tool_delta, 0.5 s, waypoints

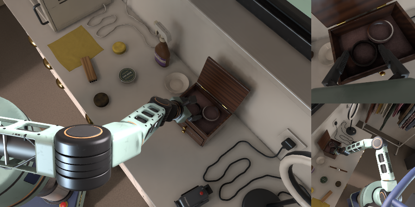R 153 956 434, 60 71 37, 52 0 -85, 76. Camera 1066, 1 90 43, 100 -1 0

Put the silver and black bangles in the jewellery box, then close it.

R518500484500500500497
